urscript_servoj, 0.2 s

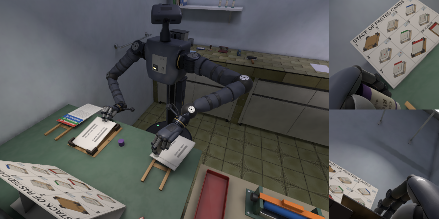R joints 37 38 -82 98 -88 -58 132, 567 -62 870, 89 36 -26, 25 7 97, 0, tips 13 36 125, 23 52 125, 4 52 125, -10 43 56, -22 42 51. L joints 79 81 -91 111 34 -26 58, 589 370 943, 44 -7 -90, -89 13 -44, 23, tips 15 -28 124, 24 -66 125, 6 -67 125, -10 -43 56, -22 -42 51. Torso joints 647. Base. Camera 923 652 1506, -63 -47 -61, -60 80 1
servoj([0.6393, 0.6564, -1.4283, 1.7027, -1.5297, -1.0205, 2.2973]) # right
rq_move(254) # right
set_thumb([0.013, 0.036, 0.125]) # right
set_index([0.023, 0.052, 0.125]) # right
set_middle([0.004, 0.052, 0.125]) # right
set_ring([-0.010, 0.043, 0.056]) # right
set_little([-0.022, 0.042, 0.051]) # right
servoj([1.3765, 1.4085, -1.5953, 1.9307, 0.5917, -0.4583, 1.0047]) # left
rq_move(193) # left
set_thumb([0.015, -0.028, 0.124]) # left
set_index([0.024, -0.066, 0.125]) # left
set_middle([0.006, -0.067, 0.125]) # left
set_ring([-0.010, -0.043, 0.056]) # left
set_little([-0.022, -0.042, 0.051]) # left
set_torso([0.647])
set_base([0.000, 0.000, 0.0000])

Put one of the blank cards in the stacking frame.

servoj([0.6642, 0.6938, -1.4140, 1.7843, -1.3503, -0.9154, 2.1607]) # right
rq_move(236) # right
set_thumb([0.013, 0.034, 0.124]) # right
set_index([0.023, 0.057, 0.125]) # right
set_middle([0.003, 0.057, 0.125]) # right
set_ring([-0.011, 0.042, 0.056]) # right
set_little([-0.021, 0.041, 0.051]) # right
servoj([1.3774, 1.4096, -1.5951, 1.9321, 0.5929, -0.4593, 1.0036]) # left
rq_move(234) # left
set_thumb([0.016, -0.038, 0.121]) # left
set_index([0.023, -0.060, 0.124]) # left
set_middle([0.006, -0.064, 0.124]) # left
set_little([-0.021, -0.041, 0.051]) # left
set_base([0.000, 0.000, -0.0001])
